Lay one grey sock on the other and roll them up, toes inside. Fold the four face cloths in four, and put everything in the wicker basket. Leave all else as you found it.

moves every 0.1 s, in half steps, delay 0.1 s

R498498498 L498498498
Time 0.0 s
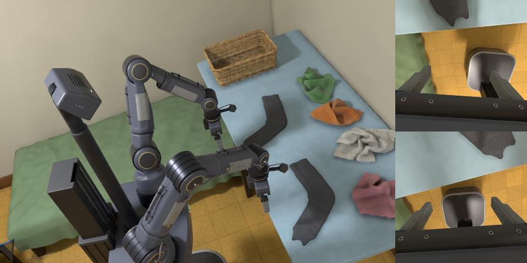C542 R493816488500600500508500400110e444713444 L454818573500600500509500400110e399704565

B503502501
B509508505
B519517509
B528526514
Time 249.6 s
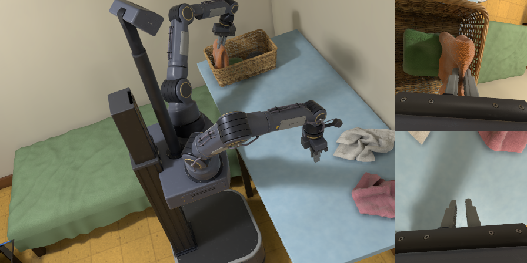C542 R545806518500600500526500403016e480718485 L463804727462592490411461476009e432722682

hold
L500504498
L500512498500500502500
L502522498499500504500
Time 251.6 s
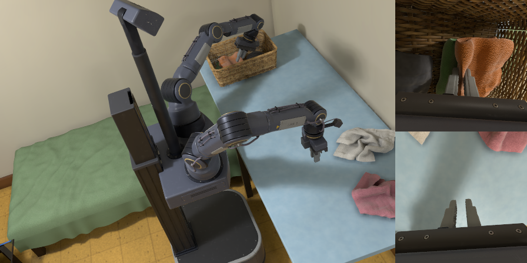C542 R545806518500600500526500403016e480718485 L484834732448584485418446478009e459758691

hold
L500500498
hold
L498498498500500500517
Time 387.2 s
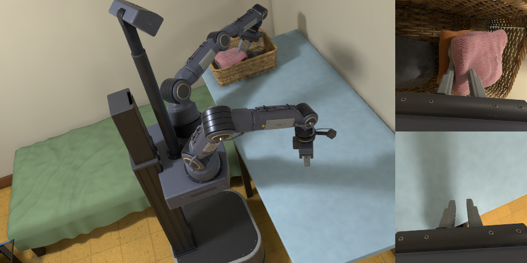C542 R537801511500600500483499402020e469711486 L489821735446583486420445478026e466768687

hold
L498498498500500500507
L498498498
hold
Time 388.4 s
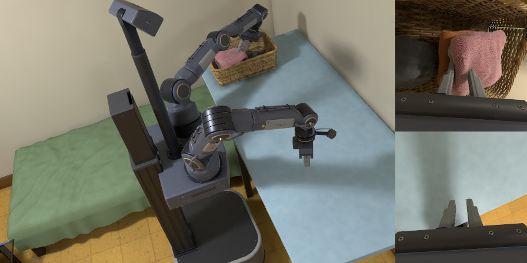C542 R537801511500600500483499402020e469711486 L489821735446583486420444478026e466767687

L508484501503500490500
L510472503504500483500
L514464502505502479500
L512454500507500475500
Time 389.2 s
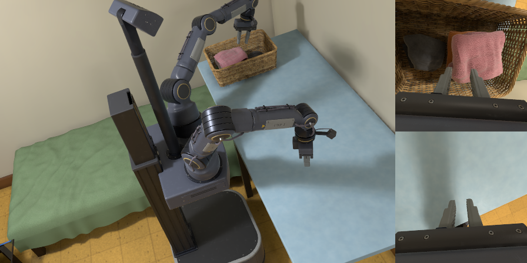C542 R537801511500600500483499402020e469711486 L493806735472596492408471476034e454743687

L467454496505500477500
L461456495505500479500
L459460497506500481500
L458464502504500485500
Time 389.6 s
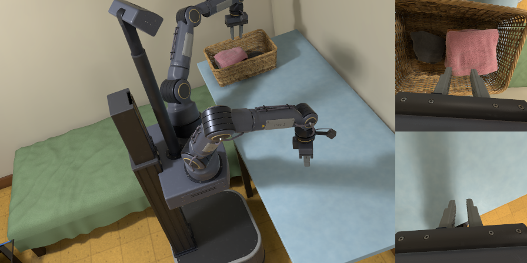C542 R537801511500600500483499402020e469712486 L486797735487599497404487475034e439728684

L458468503502500488500
L458472503502500488500
L458476505503500490500
L468482504501500492500
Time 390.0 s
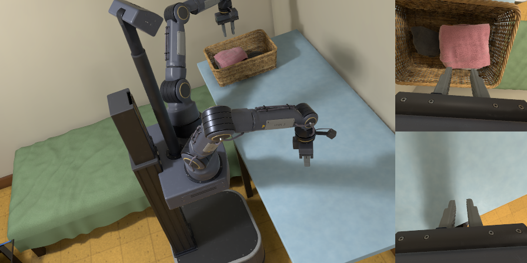C542 R537801511500600500483499402020e469712486 L477791736497600499403497475034e428719680

L478488503501500494500
L486494500
L494498499
hold
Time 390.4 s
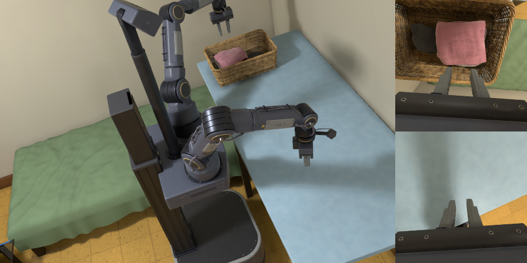C542 R537801511500600500483499402020e469712486 L473789736500600500403500475034e423716678

hold
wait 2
L500500498500494500531
L501500496500488500500
L503502496500480500500
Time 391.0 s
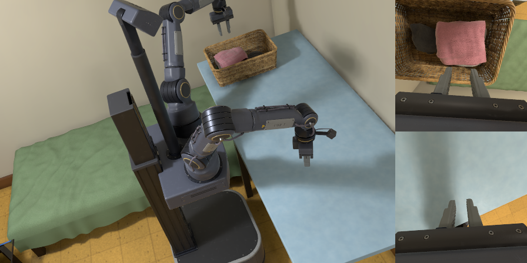C542 R537801511500600500483499402020e469712486 L473789736500600500404500473034e423716678

L503504494500474500500
L505508491500468500500
L505508491500464500500
L507508491500462500500
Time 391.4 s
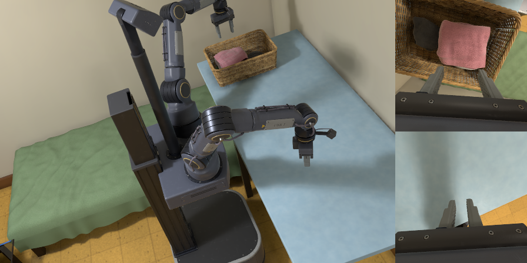C542 R537801511500600500483499402020e469712486 L475790735500600500410500456065e424716677

L507510493500462500500
L507512493500464500500
L507512493500464500500
L507512493500464500500
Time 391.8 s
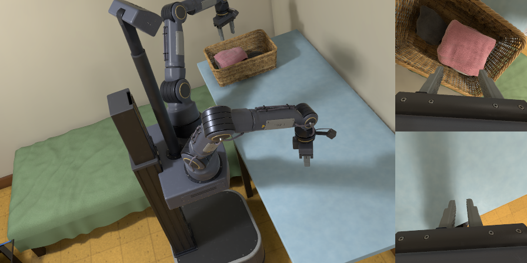C542 R537801511500600500483499402020e469712486 L476793734500600500426500433065e426716677

L507514495500462500500
L507514495500462500500
L507514495500462500500
L508516497500462500500
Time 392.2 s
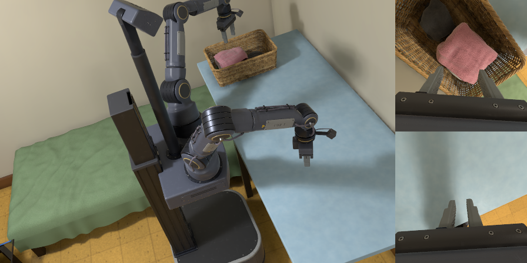C542 R537801511500600500483499402020e469712486 L478796733500600500447500415065e428717677

L510518497500462500500
L510518497500462500500
L508518497500464500500
L510520497500464500500
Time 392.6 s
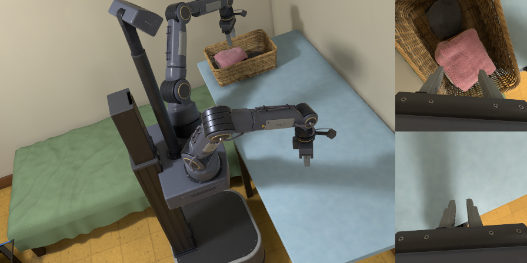C542 R537801511500600500483499402020e469712486 L481800733500600500474500403065e431718677

L510522497500462500500
L510522497502464500500
L510524497502464500500
L508522499500466500500
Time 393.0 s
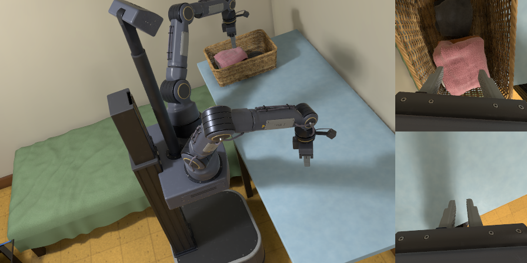C542 R537801511500600500483499402020e469712486 L483805732500600500501500400065e434719678

L508518501500470500500
L504514499500478500500
L504510497500486500500
L502504498500492500500
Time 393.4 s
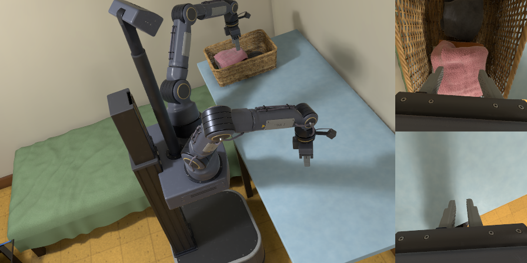C542 R537801511500600500483499402020e469712486 L485809732500600500523500403065e436721678

hold
hold
L498506500
L496516501
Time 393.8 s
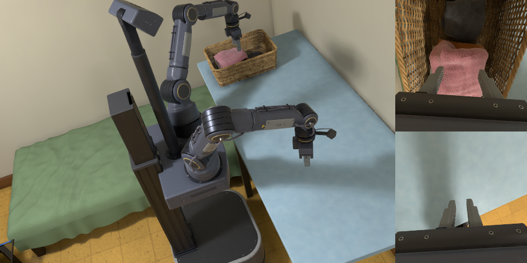C542 R537801511500600500483499402020e469712486 L485810732500600500526500404065e437721679

L496526501
L496530501
L498536500
L498534498500502498500
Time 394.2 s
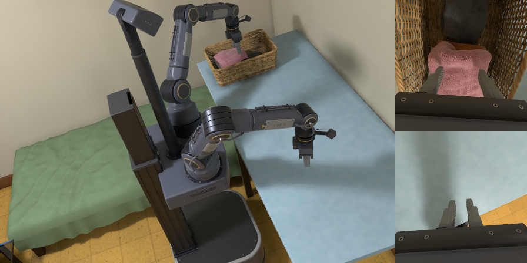C542 R537801511500600500483499402020e469712486 L485815732500600500526500403065e438723680

L496528501
L496520501
hold
L500502498
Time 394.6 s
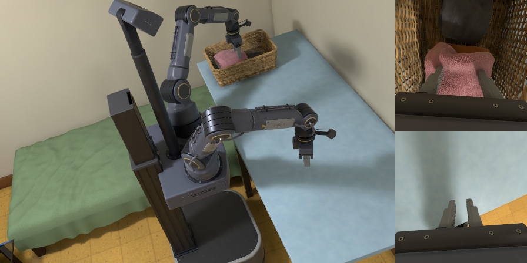C542 R537801511500600500483499402020e469712486 L485822733501600500525500403065e439725682

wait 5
L500498500
hold
hold
hold
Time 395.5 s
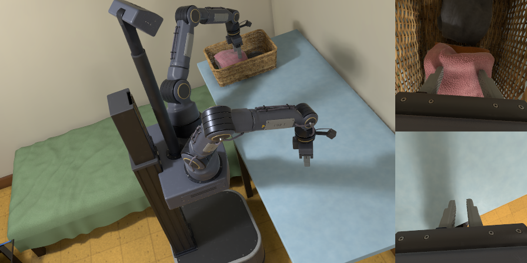C542 R537801511500600500483499402020e469712486 L485822733500600500525500403065e439725682

L500498500
L504498499
L508498501
L510500501
L510500503
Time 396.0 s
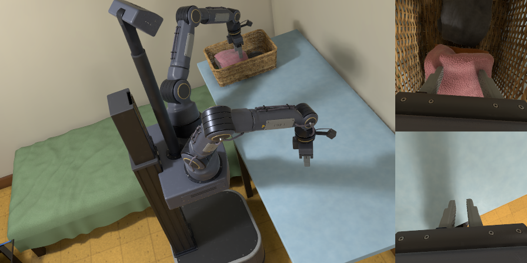C542 R537801511500600500483499402020e469712486 L487822733500600500525500403065e440726682

L510500503
L510500503502498502500
L510500503
L508498501
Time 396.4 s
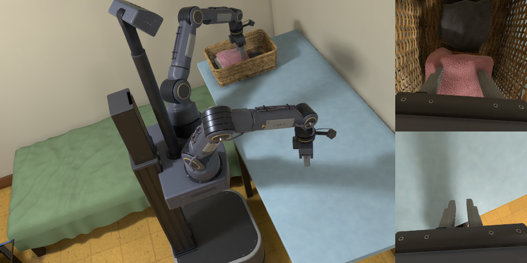C542 R537801511500600500483499402020e469712486 L489822734500600501526501403065e442727682

L504498499
L502498500
hold
hold
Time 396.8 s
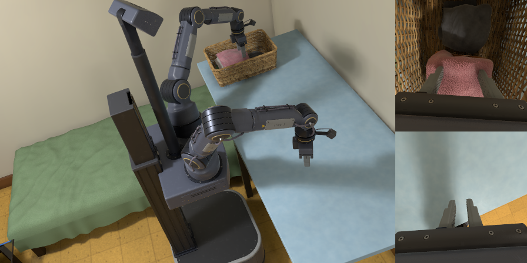C542 R537801511500600500483499402020e469712486 L490822734500600501526501403065e443728682

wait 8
R496498515500498500500
R492496531500494500500
R487494554500490500500
R485492571502488500500
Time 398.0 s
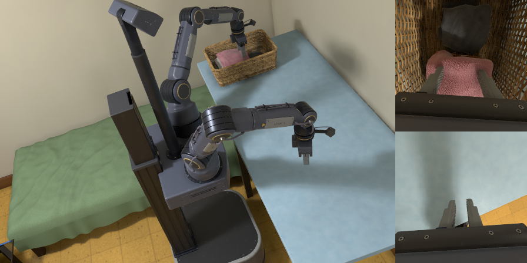C542 R536801514500600499485499401020e470711487 L490822734500600501526501403065e443728683

R481492585502484500500
R478490596500482500500
R475490604500482500500
R475490602500482500500e539512519
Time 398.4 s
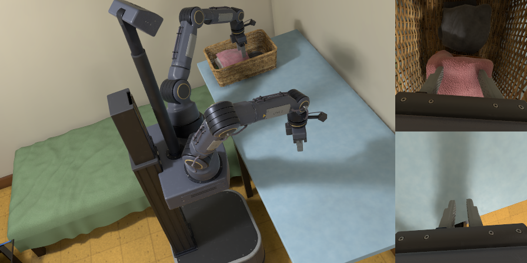C542 R533800532500600500496500400020e473711490 L490822734500600501526501403065e443728683

R475490600502482500500e545514522
R475492598502482500500e546514528
R475492598502482500500
R473494602500480500500
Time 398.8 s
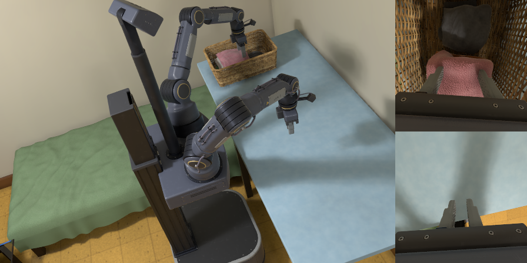C542 R528798554500600500509500400020e482713495 L490822734500600501526501403065e443728682

R473494600500480500500
R471494601502482500500
R471496599502482500500e546522560
R472496596502482500500e545524567
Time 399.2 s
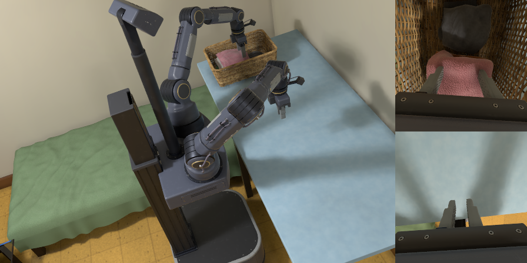C542 R522797576500600500523500403020e492716507 L490822734500600501526501403065e443728682

R471498599502482500500e538524576
R469498601502482500500e531522581
R468498597500482500500e525522583
R469498599500480500500e520524588
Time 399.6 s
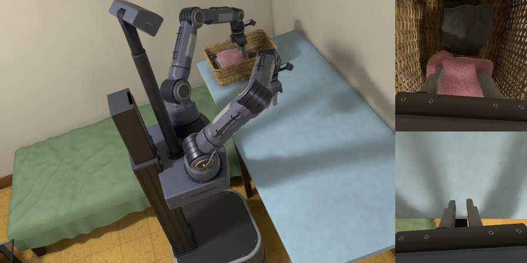C542 R516796597500600500536500407020e500721522 L490823734500600501526501403065e443728682

R468498597502480500500e514526589
R466498595502482500500e506526588
R464498595502482500500e498526593
R464500597502482498500e492528594
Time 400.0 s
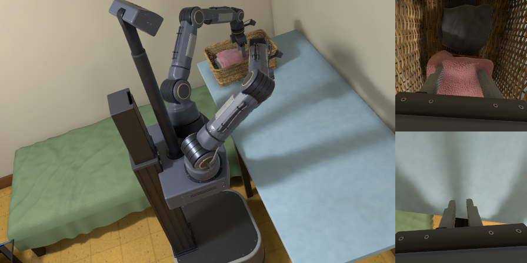C542 R510796619499600500549500413020e503726541 L490822734500600501526501403065e443728682

R464500597502482498500
R460500598500482500500
R462500596500482500500
R460500594502482500500
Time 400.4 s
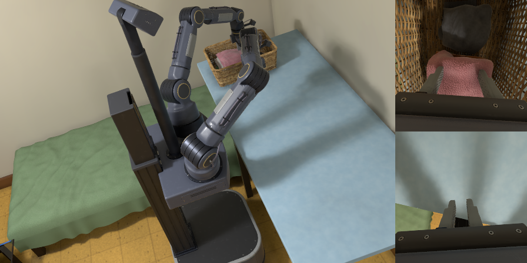C542 R501796643500600499561500421020e497734567 L490822734500600501526501403065e443728682

R460500594502482500500
R462500592502482500500
R461502588502482500500
R467502573502486498500
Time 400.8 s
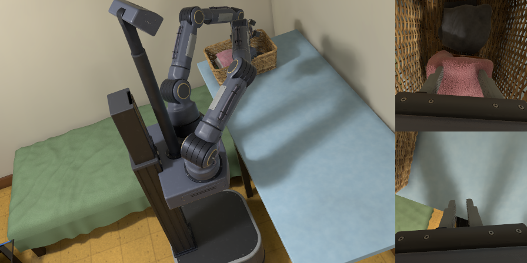C542 R494797661499600500570500429020e488741583 L490822734500600501526501403065e443728682

R475500554502490498500
R483498537502494500500
R492498517502496500500
hold
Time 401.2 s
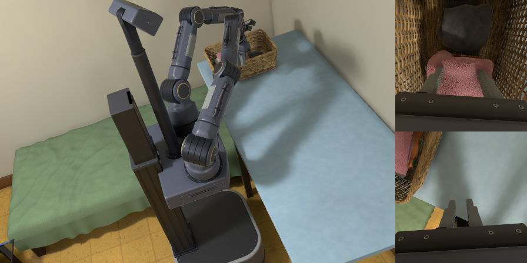C542 R488797674500600500576500435020e473751598 L490822734500600501526501403065e443728682

hold
hold
hold
hold
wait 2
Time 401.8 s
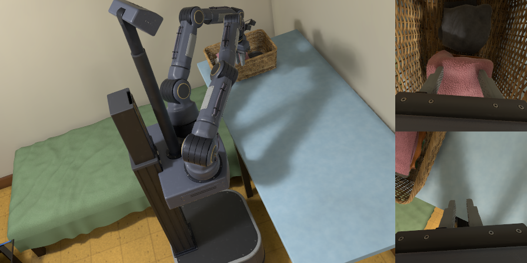C542 R488797675500600501577500436020e472752599 L490822734500600501526501403065e443728682

hold
L500500498
L504502497
L506504497498500498500
L508504499
L508502501
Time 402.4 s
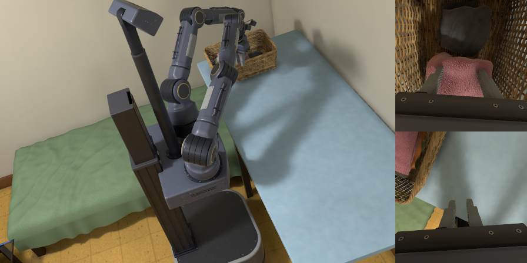C542 R488797675500600501577500436020e472752599 L491824734500600500526500403065e443729683

L510500501
L512500500
L512500500
L508498499
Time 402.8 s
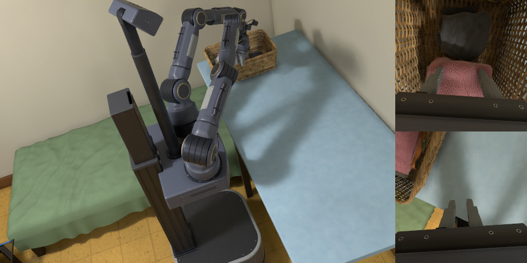C542 R488797675500600501577500436020e472752599 L494824735500600499526499403065e445731684

L506498499
L502498500
hold
hold
